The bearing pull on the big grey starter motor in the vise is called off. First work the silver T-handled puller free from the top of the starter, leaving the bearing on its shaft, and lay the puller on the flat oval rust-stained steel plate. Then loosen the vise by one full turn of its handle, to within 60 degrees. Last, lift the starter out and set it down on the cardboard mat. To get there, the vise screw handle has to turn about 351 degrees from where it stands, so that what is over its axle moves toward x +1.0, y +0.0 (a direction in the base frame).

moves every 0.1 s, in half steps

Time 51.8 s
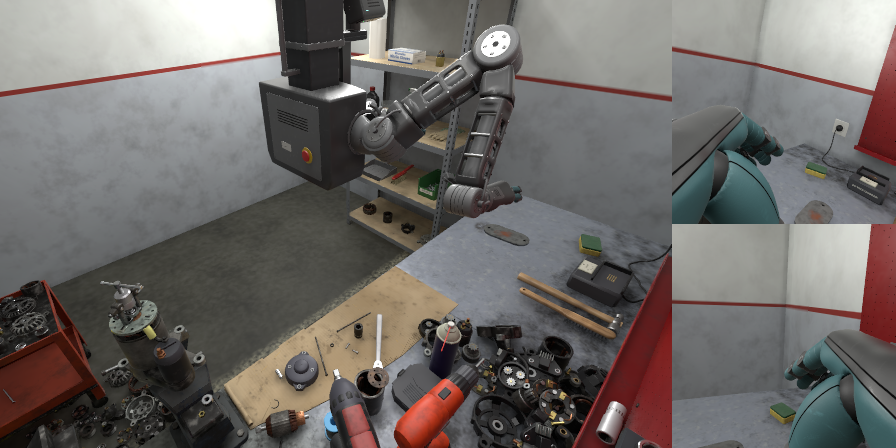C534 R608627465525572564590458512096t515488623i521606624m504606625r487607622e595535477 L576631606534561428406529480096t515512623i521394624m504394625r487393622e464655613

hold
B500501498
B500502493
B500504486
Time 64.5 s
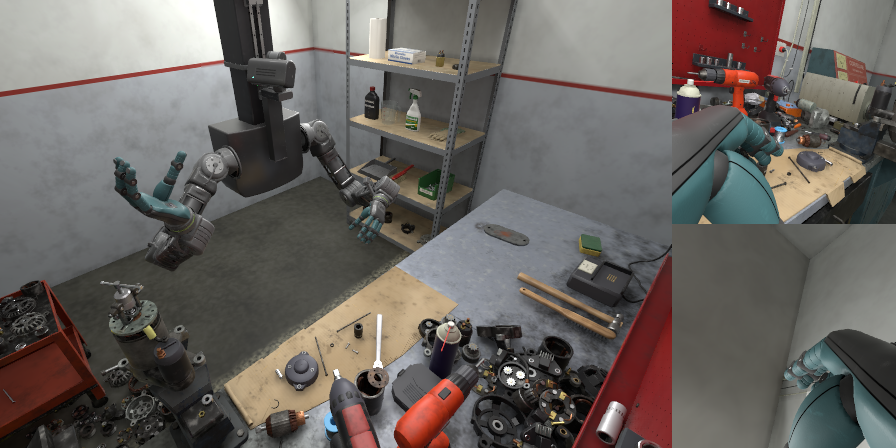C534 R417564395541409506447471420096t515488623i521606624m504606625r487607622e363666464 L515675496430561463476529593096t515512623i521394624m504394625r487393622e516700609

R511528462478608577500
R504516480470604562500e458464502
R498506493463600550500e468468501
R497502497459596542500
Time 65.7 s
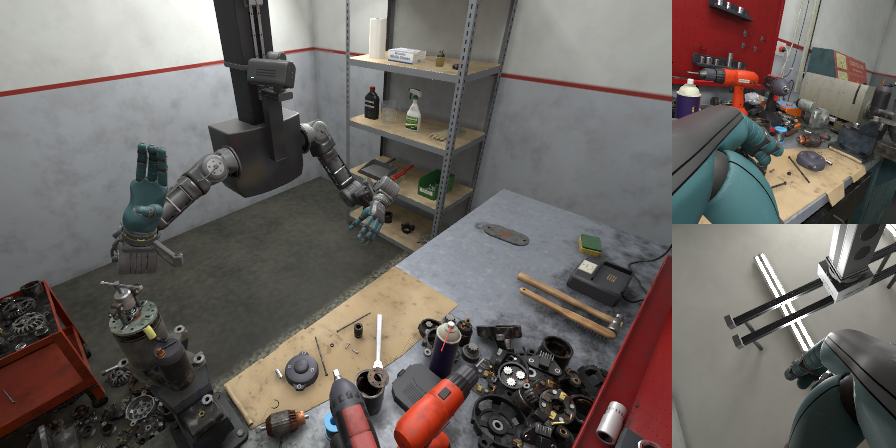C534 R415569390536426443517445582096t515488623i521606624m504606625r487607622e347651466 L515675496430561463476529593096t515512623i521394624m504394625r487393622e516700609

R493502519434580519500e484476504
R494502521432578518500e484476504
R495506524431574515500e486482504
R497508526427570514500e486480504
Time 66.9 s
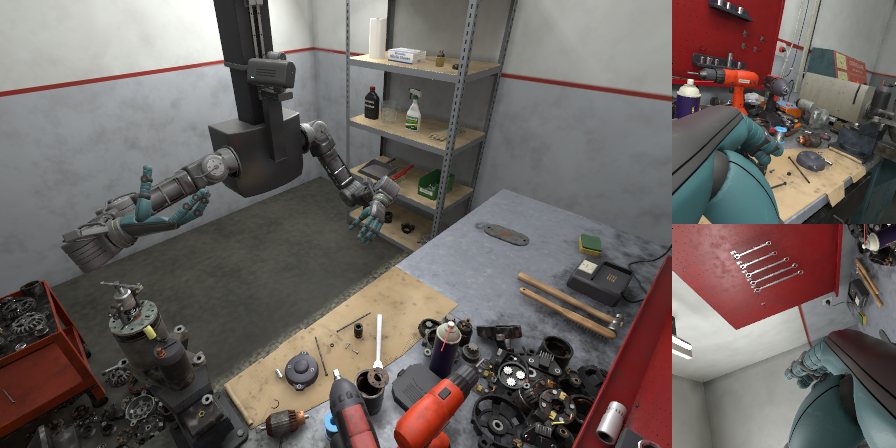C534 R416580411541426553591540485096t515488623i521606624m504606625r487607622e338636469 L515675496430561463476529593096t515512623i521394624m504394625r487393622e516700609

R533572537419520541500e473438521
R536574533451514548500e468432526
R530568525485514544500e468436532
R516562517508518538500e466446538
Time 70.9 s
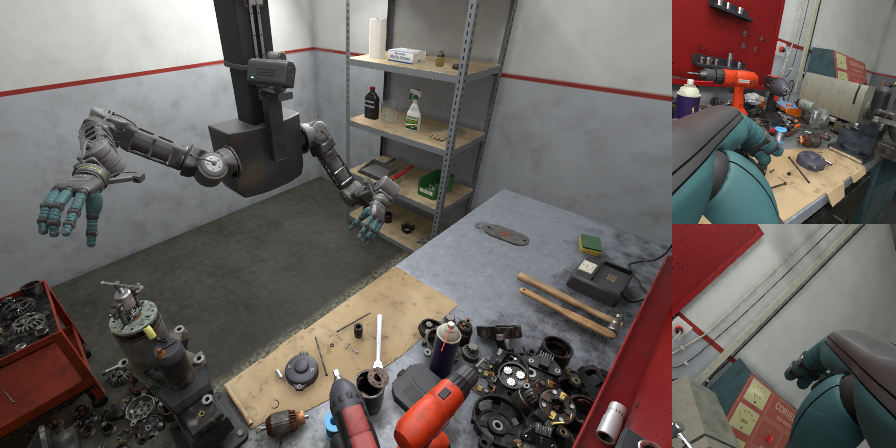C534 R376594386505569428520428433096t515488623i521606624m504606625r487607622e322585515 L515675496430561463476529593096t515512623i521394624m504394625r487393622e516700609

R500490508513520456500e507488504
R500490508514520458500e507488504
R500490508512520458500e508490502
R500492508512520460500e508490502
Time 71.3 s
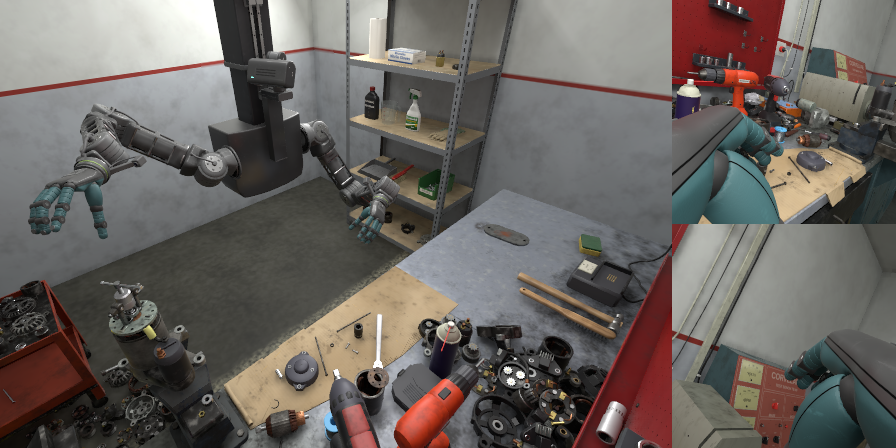C534 R376592388518572433487434426096t515488623i521606624m504606625r487607622e323583516 L515675496430561463476529593096t515512623i521394624m504394625r487393622e516700609

R500494506511520462500e508488502
R500492506508518465500e508488502
R500492506507518467500e507490504
R502494509507518467500e507492504
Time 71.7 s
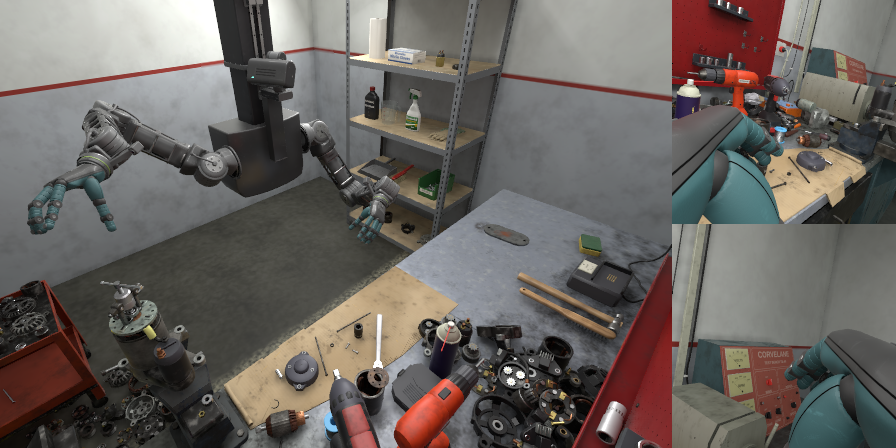C534 R377590389527571435464444425096t515488623i521606624m504606625r487607622e325581516 L515675496430561463476529593096t515512623i521394624m504394625r487393622e516700609

R500496508507518469500e506492502
R500496508506516471500e506492502
R500496506506516473500e506492502
R500496506505516474500
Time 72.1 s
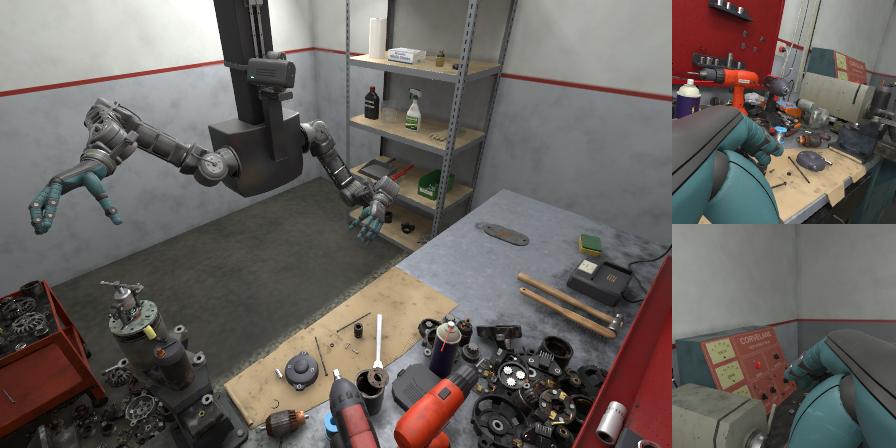C534 R377589391535567434442461429096t515488623i521606624m504606625r487607622e326579517 L515675496430561463476529593096t515512623i521394624m504394625r487393622e516700609

R500496506505514476500e506492502
R500496506504512478500
R500498506504512480500
R500498506504512480500
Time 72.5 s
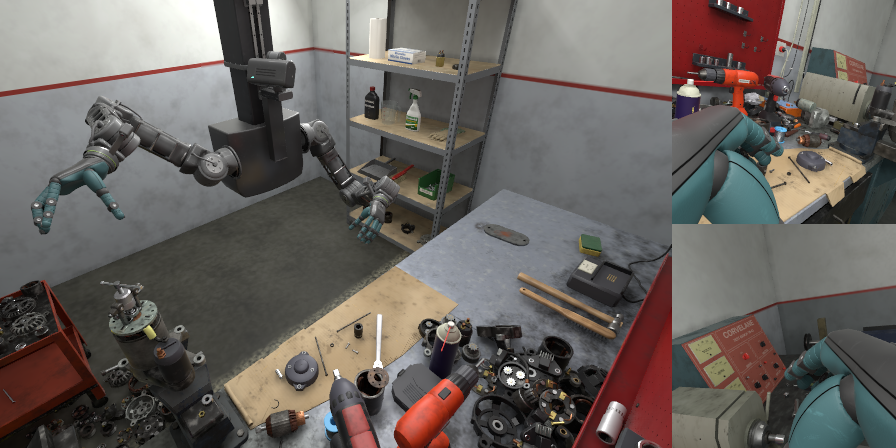C534 R377588392539563433431472433096t515488623i521606624m504606625r487607622e327578517 L515675496430561463476529593096t515512623i521394624m504394625r487393622e516700609

R500500506505512483500e508492502
R500498506504510485500
R501498504502510486500
R501498504501508488500
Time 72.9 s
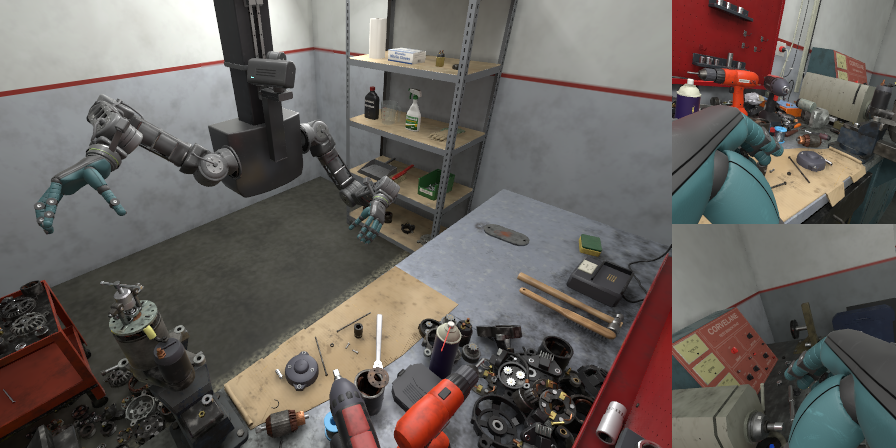C534 R377588393541560432423483438096t515488623i521606624m504606625r487607622e328577517 L515675496430561463476529593096t515512623i521394624m504394625r487393622e516700609

R501500504503508490500
R499500504502506492500
R499500502500506492500
R499500502500504494500e505494504
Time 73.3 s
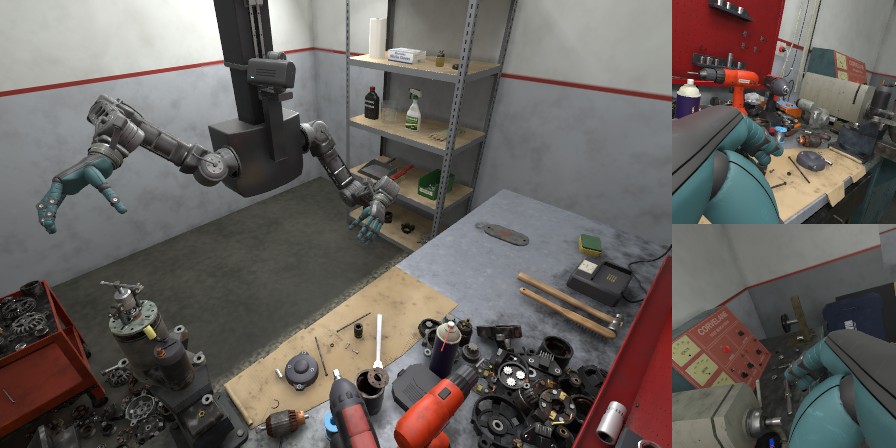C534 R377588394542557430418490443096t515488623i521606624m504606625r487607622e328577517 L515675496430561463476529593096t515512623i521394624m504394625r487393622e516700609

R499500502501504496500
R499500502
R500500500501500498500
hold
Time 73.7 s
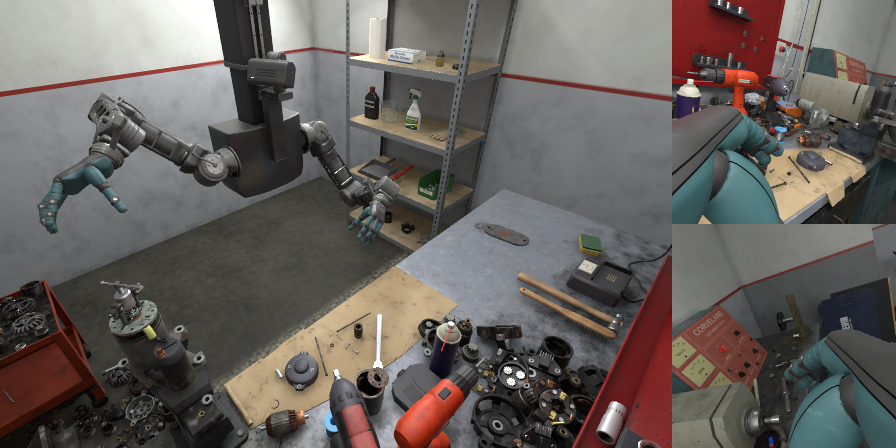C534 R377588394542557429417492444096t515488623i521606624m504606625r487607622e329576518 L515675496430561463476529593096t515512623i521394624m504394625r487393622e516700609

R500500500
hold
hold
R499470468487496494500e479534463
R497440439477492487500e467566428
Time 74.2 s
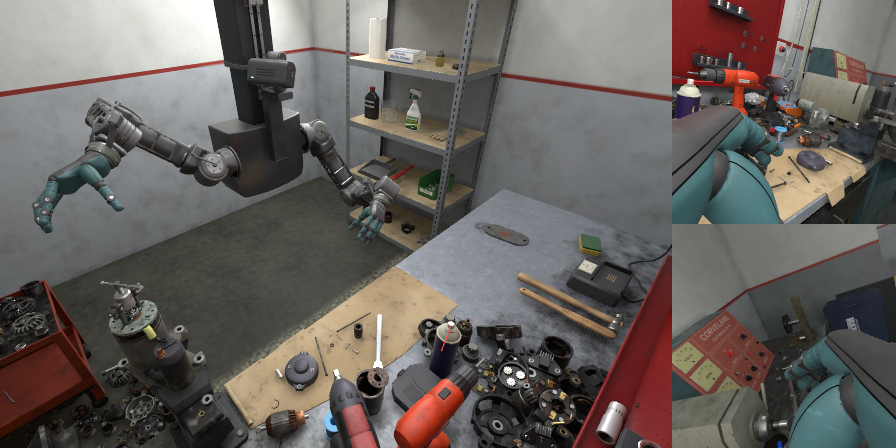C534 R377584390545552427418492443096t515488623i521606624m504606625r487607622e327579515 L515675496430561463476529593096t515512623i521394624m504394625r487393622e516700609

R497426422471488483500e478564423
R497426422470488483500e497542437
R496426422467488484500e510528443
R496426420467488484500e517522440
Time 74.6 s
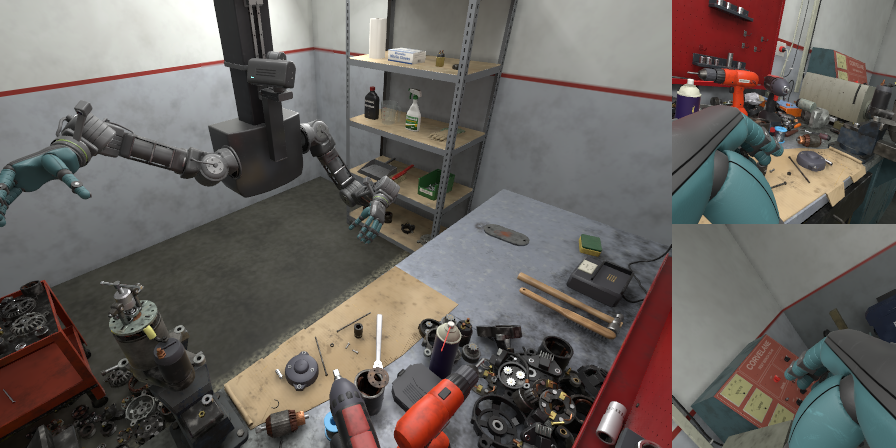C534 R377568374557530423422488438096t515488623i521606624m504606625r487607622e326589501 L515675496430561463476529593096t515512623i521394624m504394625r487393622e516700609

R498426420470488483500
R497426422470490483500
R497426422468490482500
R497426422468488482500e555496441
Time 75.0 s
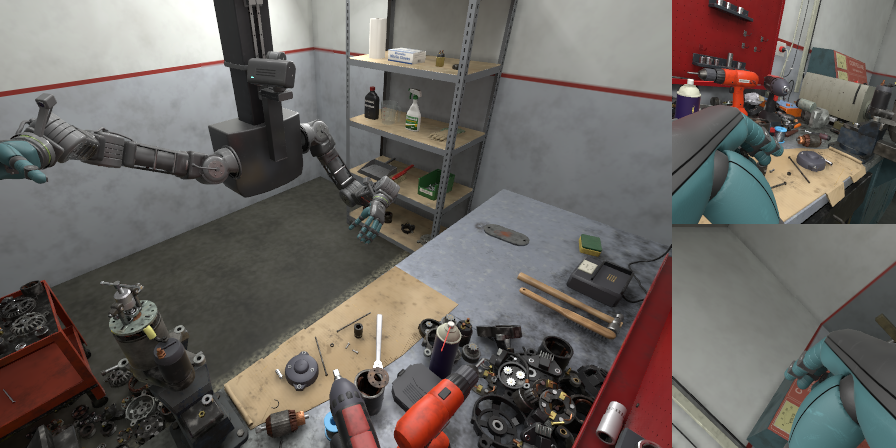C534 R376551358565506424426484435096t515488623i521606624m504606625r487607622e332592488 L515675496430561463476529593096t515512623i521394624m504394625r487393622e516700609

R497432424468488482500e564486444
R499438431468488482500e570490443
R505458447471490485500
R507482469477494487500
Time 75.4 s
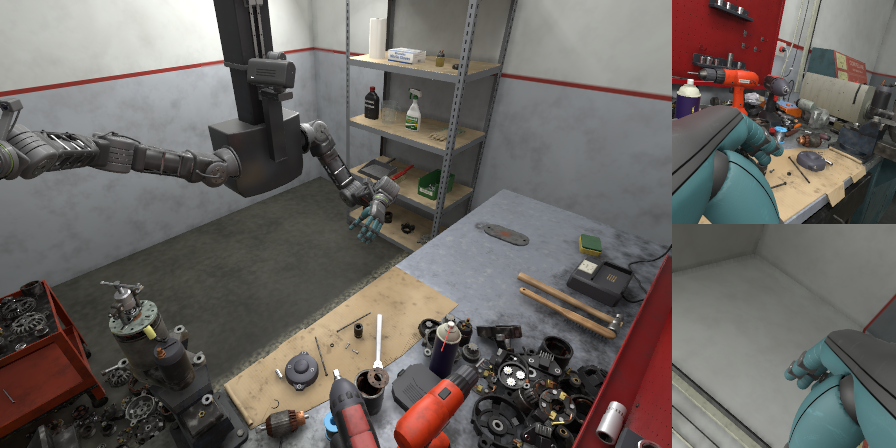C534 R376540346570485430429479433096t515488623i521606624m504606625r487607622e345591477 L515675496430561463476529593096t515512623i521394624m504394625r487393622e516700609

R506518502496504493500
R503548532515516500500
R510564559522518504500
R512580566522516504500
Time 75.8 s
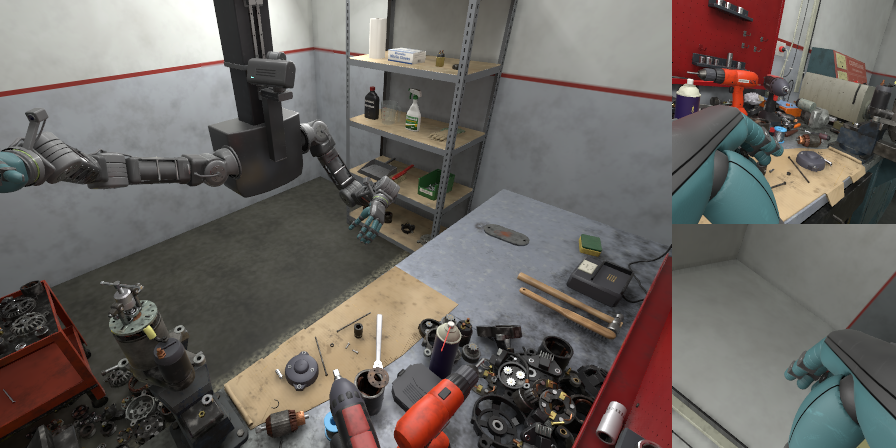C534 R377551352563490423422484439096t515488623i521606624m504606625r487607622e337604475 L514675496430561463476529593096t515512623i521394624m504394625r487393622e516700609

R514586568522514504500
R520586568522514504500
R522584569521514506500e534658460
R520584568519514506500e544636469
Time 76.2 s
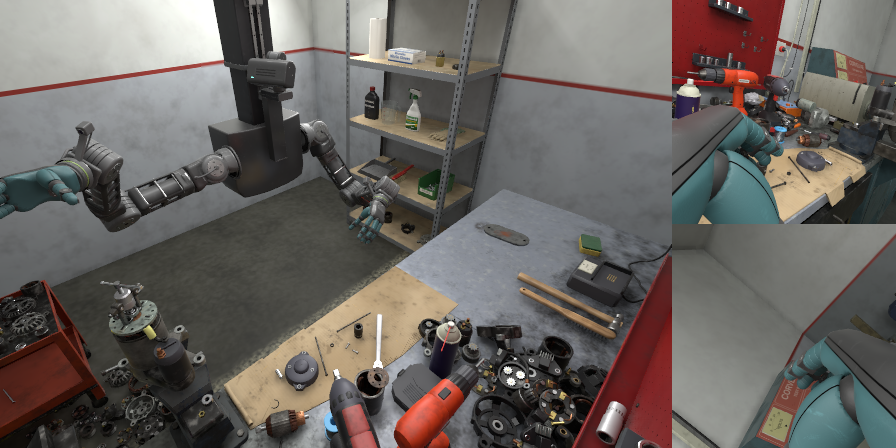C534 R380568366554503416416490446096t515488623i521606624m504606625r487607622e336633470 L515675496430561463476529593096t515512623i521394624m504394625r487393622e516700609

R512588568521514506500e532606490
R512588568522514504500e520584504
R512588568522514504500e514566508
R515590565522514504500
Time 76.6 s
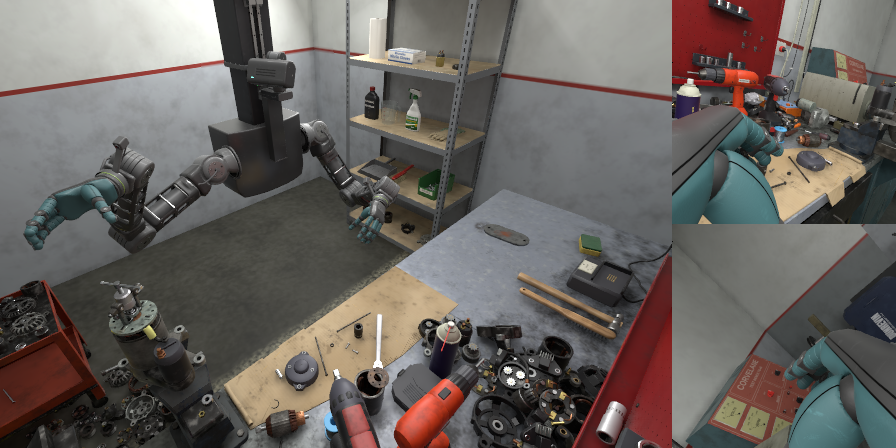C534 R381587381545517412411496454096t515488623i521606624m504606625r487607622e341652470 L515675496430561463476529593096t515512623i521394624m504394625r487393622e516700609

R515588565521514506500
R515588565523514507500
R514588567523514507500e492530521
R515588565523514507500e485522523
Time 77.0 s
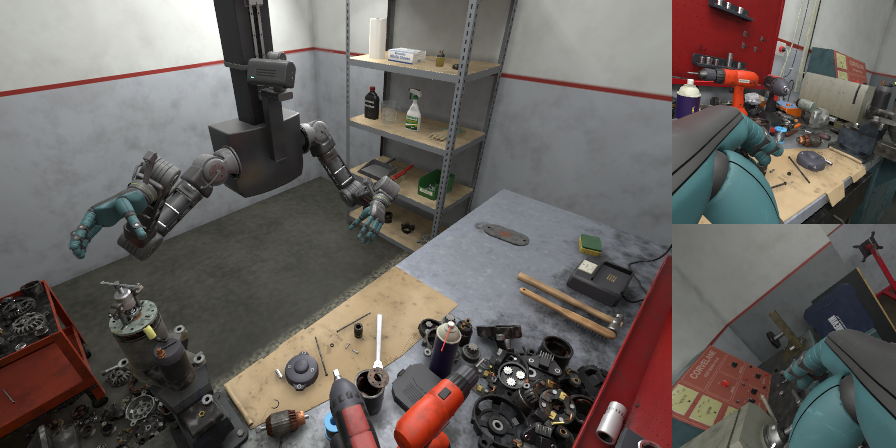C534 R383605394534531411407499464096t515488623i521606624m504606625r487607622e342662473 L515675496430561463476529593096t515512623i521394624m504394625r487393622e516700609

R515590565523514507500e490524522
R514584560522514504500e497524518
R510554538514508502500
R504522514
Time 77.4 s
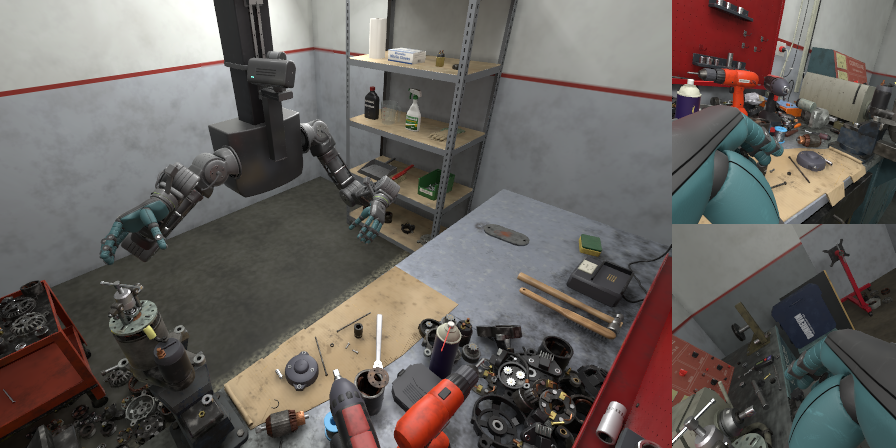C534 R385619405526541413404501471096t515488623i521606624m504606625r487607622e341667477 L515675496430561463476529593096t515512623i521394624m504394625r487393622e516700609

R502504501
hold
hold
hold
R502500499
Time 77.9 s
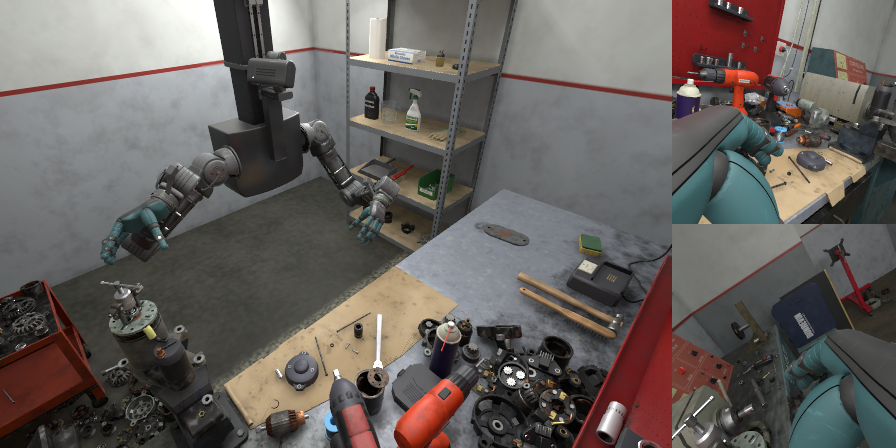C534 R385619405527542413404501471096t515488623i521606624m504606625r487607622e341667477 L515675496430561463476529593096t515512623i521394624m504394625r487393622e516700609

hold
hold
hold
Re511508497
Re533528493
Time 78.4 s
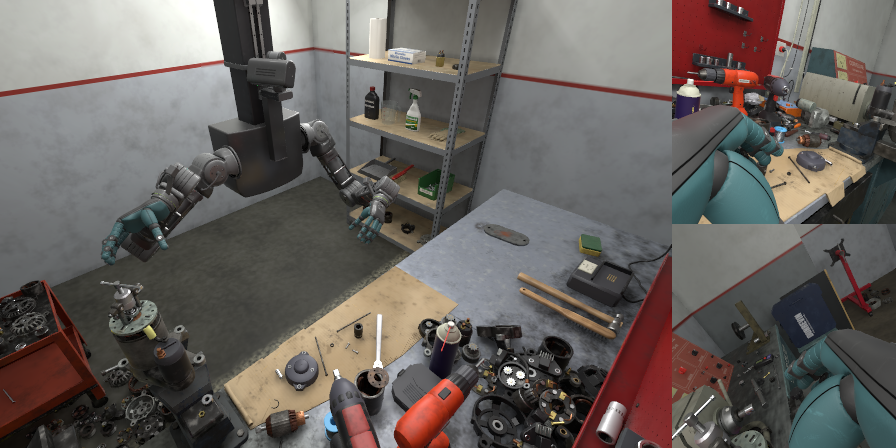C534 R385619404527542413404500471096t515488623i521606624m504606625r487607622e342668477 L515675496430561463476529593096t515512623i521394624m504394625r487393622e516700609

Re555544489
R500500500e567548490
Re573546492
Re577542493
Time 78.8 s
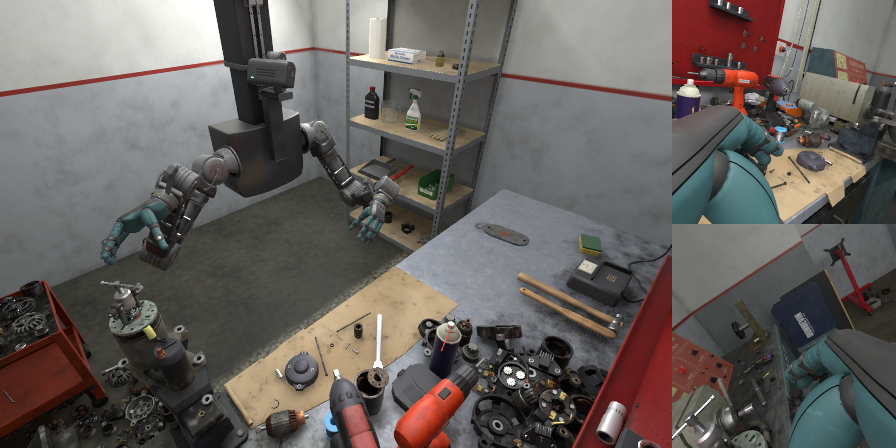C534 R385619404527542413404501471096t515488623i521606624m504606625r487607622e355677475 L515675496430561463476529593096t515512623i521394624m504394625r487393622e516700609

R500500500e581538494
Re584534497
R500498500e587530500
Re585524502
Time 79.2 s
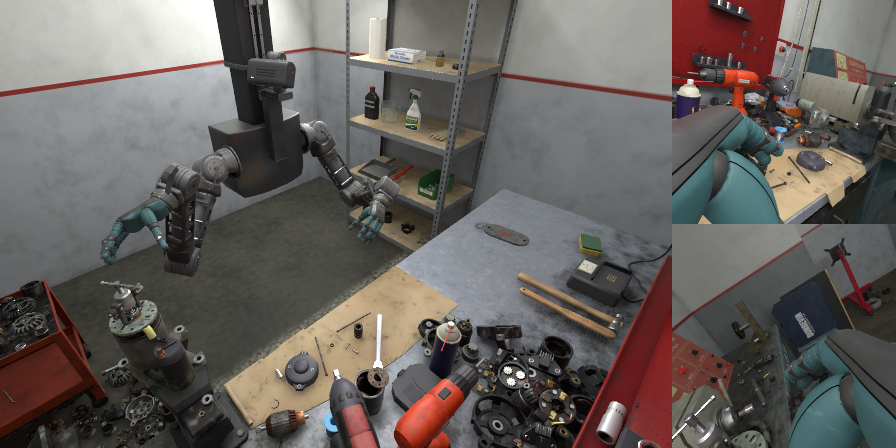C534 R385619404527542414404501470096t515488623i521606624m504606625r487607622e372685474 L515675496430561463476529593096t515512623i521394624m504394625r487393622e516700609

Re556514502
hold
R498500499499502502500
hold
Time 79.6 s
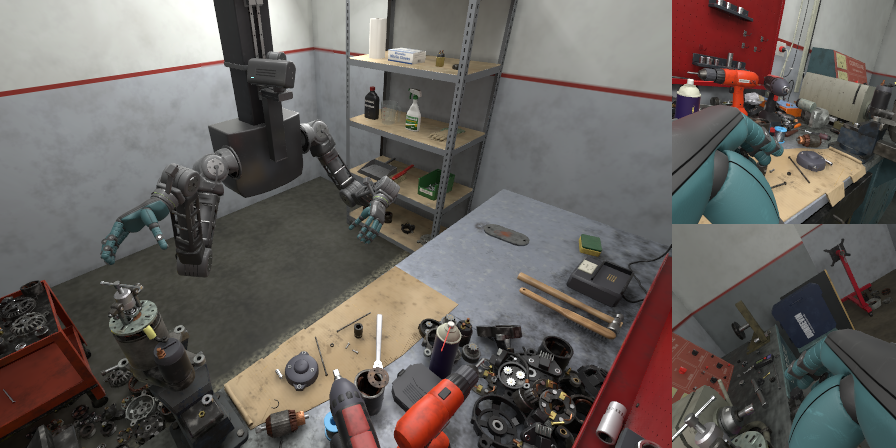C534 R385619404527542414404500471096t515488623i521606624m504606625r487607622e379686474 L515675496430561463476529593096t515512623i521394624m504394625r487393622e516700609

hold
R511502482508514500500t500505501i500495501m500495500r500495500e525486484 L502494499496504484500
R523504465515526500500e550470471 L502488499492508471500
R532504455519532499500t500505501i500493501m500495500r500495500e564462466 L505482497488508463500
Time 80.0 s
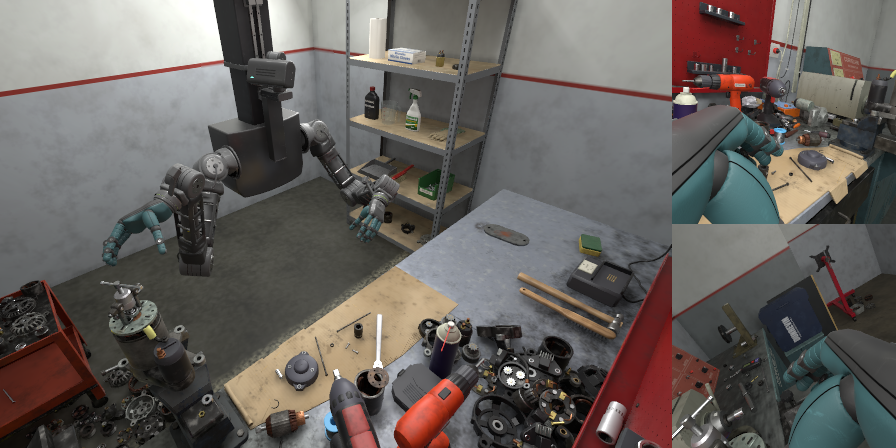C534 R387620401518547414402501480095t515492624i521601625m504603625r488603622e384683472 L515674496435566463482533592096t515512623i521394624m504394625r487393622e518698608

R529506456519534499500t500506500i500494500m500495500r500495500e567460469 L503484497488508463500
R527506458518534501500t500506500i500495500m500495500r500495500e570458474 L501486498490508464500
R527504458516534501500t500505500i500496500m500495500r500495500e569456478 L501486498490508462500
R523504455516532501500t500505500i500495500m500495500r500495500e568454482 L502486499490510462500
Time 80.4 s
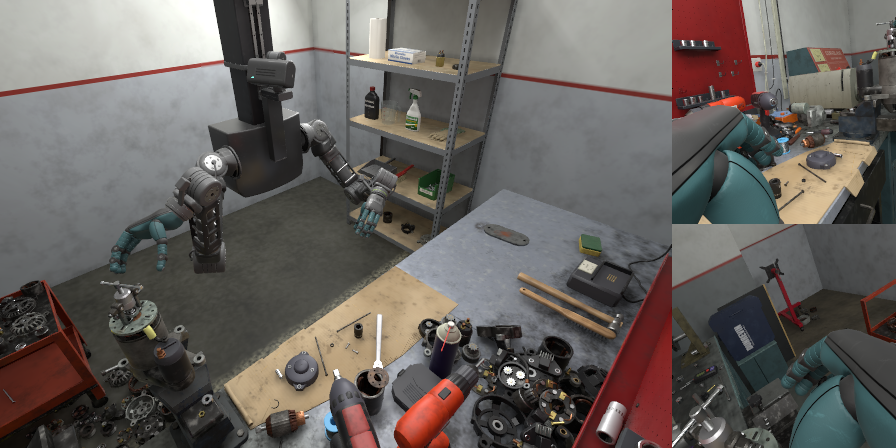C534 R392621392497559419400502505082t515499624i521594625m504597625r488597622e398674466 L516671495453579461498544590096t515512623i521394624m504394625r487393622e522695607

R518506451516528503500t500506500m500495500r500495500e565454485 L502486499490510464500
R507508446510518501500t500506500i500496500m500495500r500495500e558462494 L500488500490510464500
R500510442t500505500i500495500m500495500r500495500e551474502 L500488500490510464500
R494510448t500505500m500495500r500495500e542482506 L500488500490510464500
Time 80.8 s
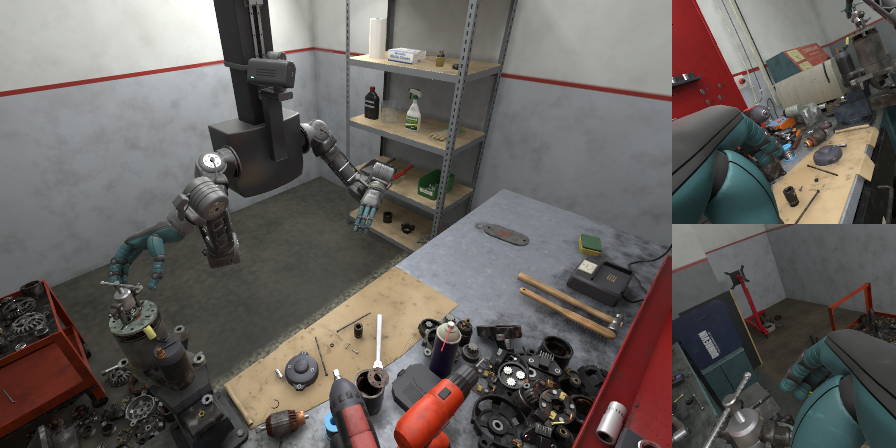C534 R394623383486565425402500519071t515505624i521590625m504591625r488591622e411666464 L517669495470585458514548587096t515512623i521394624m504394625r487393622e526692607

R495508461t500505500i500496500m500495500r500495500e534486506 L502488499490508464500
R494504471t500505500i500495500m500495500r500495500e522488502 L501488498490508464500
R496504476t500505500m500495500r500495500e514490502 L500488500492510464500
R496502486t500504500i500495500m500495500r500495500e508494500 L502488501492510462500
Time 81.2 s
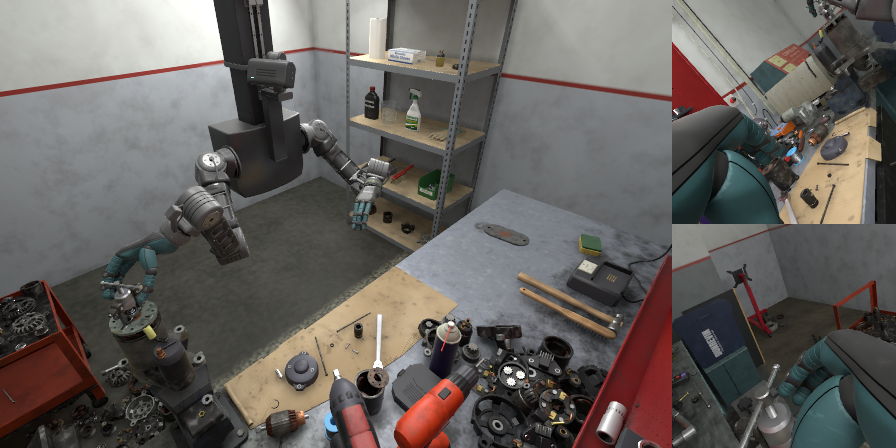C534 R393624375487565425402501518059t515510624i521583625m504585625r488585622e416663465 L518667494490588453532548582096t515512623i521394624m504394625r487393622e530689607

Rt500504500i500495500m500495500r500495500 L502488499492510462500
Rt500504500i500495500m500495500r500495500 L501490498492510464500
Rt500504500i500495500m500495500r500495500 L500490500492510464500
Rt500504500i500495500m500495500r500495500 L502490501492510462500
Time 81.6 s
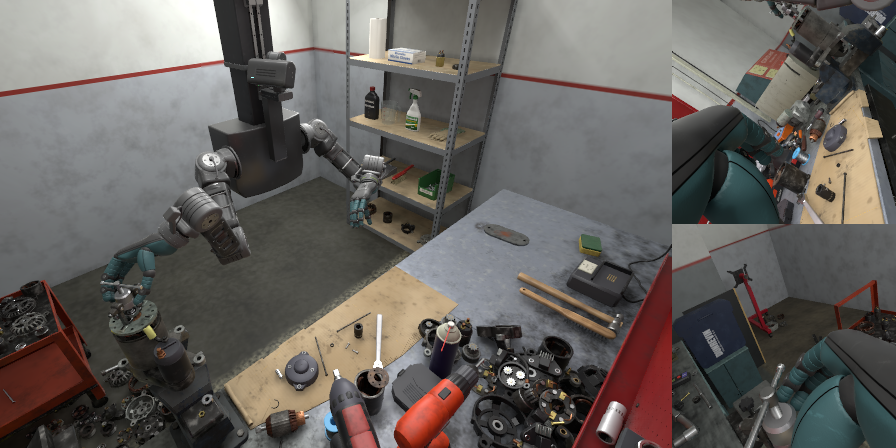C534 R393625374487564425402501518047t515516624i521577626m504578625r488578622e416663465 L519664494512584447552540575096t515512623i521394624m504394625r487393622e533686607

Rt500504500i500495500m500495500r500495500 L502488499492510462500
Rt500504500i500495500m500495500r500495500 L502490499492510464500
Rt500504500i500495500m500495500r500495500 L502490499492512464500
Rt500504500i500495500m500495500r500495500 L502492501492512462500
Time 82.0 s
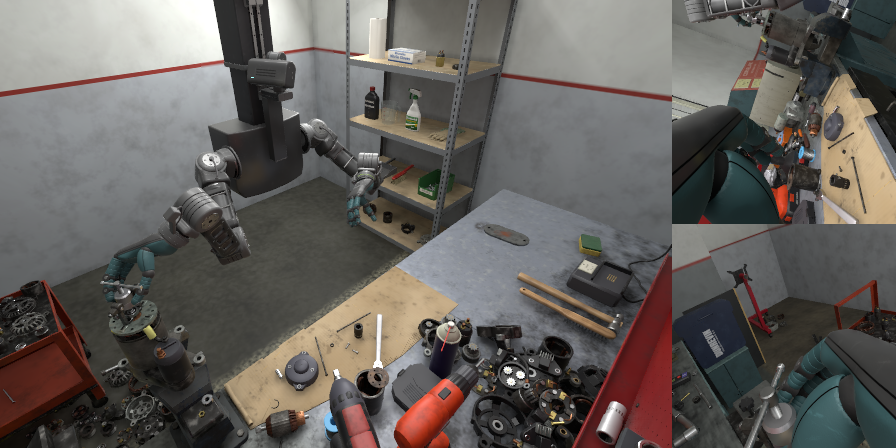C534 R393625374487564425402501518036t515521624i521570626m504571625r488571622e416663465 L521662494529575441567528569096t515512623i521394624m504394625r487393622e536683608

Rt500504500i500494500m500495500r500495500 L502492501492510462500
Rt500504500i500494500m500495500r500495500 L502490499494510463500
Rt500504500i500494500m500495500r500495500 L502490499494510463500
Rt500504500i500494500m500495500r500495500 L504490499494510463500
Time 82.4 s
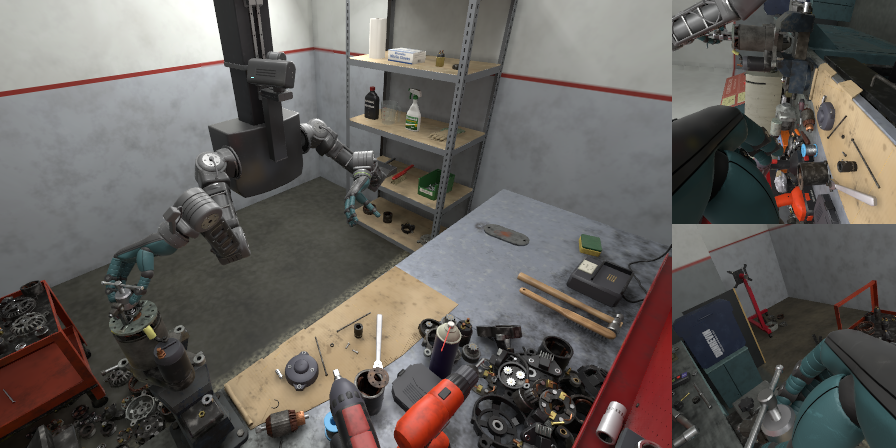C534 R393625374487564425402501518026t515524624i521564626m504566626r488565622e416663465 L522659493543563435578511562096t515512623i521394624m504394625r487393622e539680609

Rt500504499i500497499m500499499r500494500 L504492499493512465500
Rt501513497i500494498m500498499 L504492499494512463500
Rt502522494i500490496m500496498r500497499 L504492499493510465500
Rt502520494m500495498r500497499 L502494501496506478500
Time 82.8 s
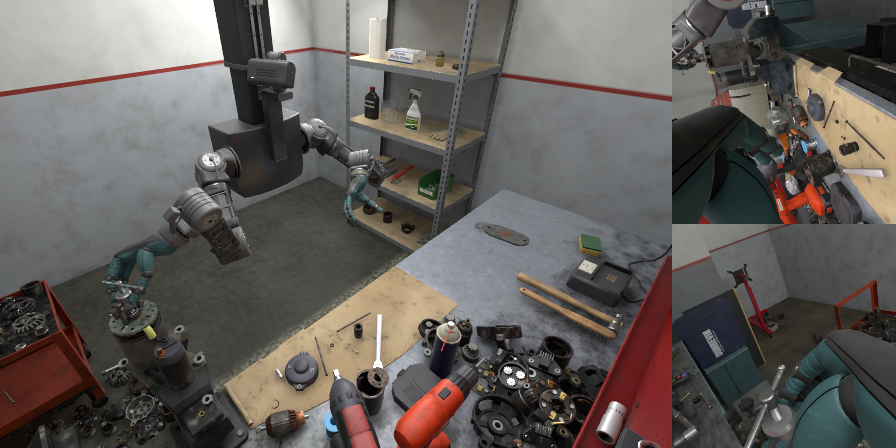C534 R393625374487565425402501518023t516527624i521563626m504565625r488561622e416663465 L523657493552547429583492556096t515512623i521394624m504394625r487393622e541677611

Rt501514496i499491497 L500498500
Rr500498499
hold
hold
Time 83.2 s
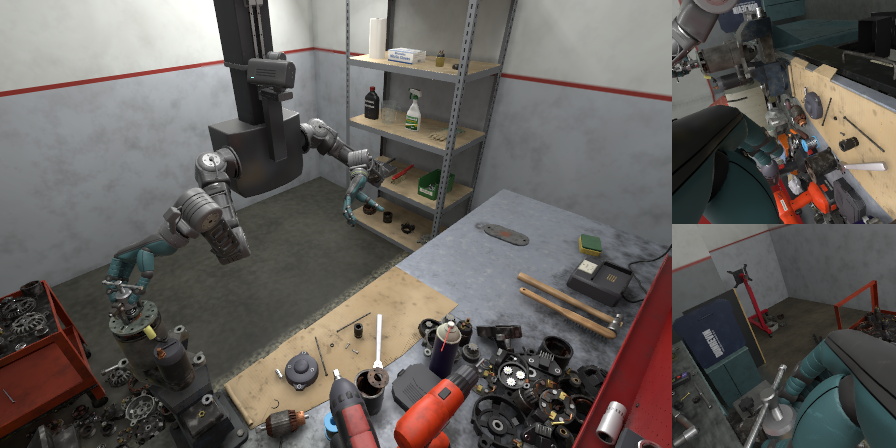C534 R393625374487564425402500518022t516527624i520563625m504565625r488560621e416663465 L523656493553545428583490555096t515512623i521394624m504394625r487393622e542676611

hold
hold
R500498500
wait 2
R504496499 L502498499498504485500
R511494499 L504494499496508470500
R515494498 L506492500495510461500
